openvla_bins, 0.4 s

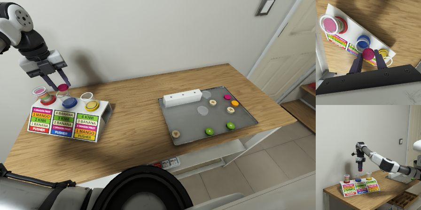R -381 -78 491, 0 65 76, 78 -48 41, 35. Base. Head -15 49. Camera 505, 0 -66 -75

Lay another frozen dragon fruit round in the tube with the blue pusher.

115 135 135 128 128 128 75 128 128 128 128 128
